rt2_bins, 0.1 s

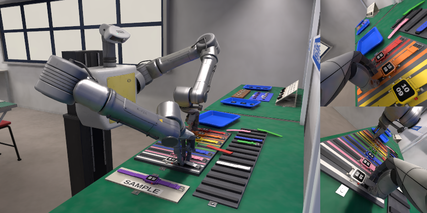R 513 -158 19, 9 2 -100, 4 100 2, 16, tips 16 34 134, 25 65 135, 7 66 135, -11 47 60. L 416 168 18, -9 2 -100, -3 -100 -2, 17, tips 16 -34 134, 26 -67 136, 7 -67 136, -11 -46 60. Base. Camera 850 -956 444, -47 85 -24, 88 48 -1

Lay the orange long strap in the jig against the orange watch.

0 129 129 127 128 128 128 224 130 123 129 128 130 129 128 129 129 128 128 128 128 128 128 128 128 128 212 128 128 128 128 128 128 128 128 128 128 128 128 128 128 128
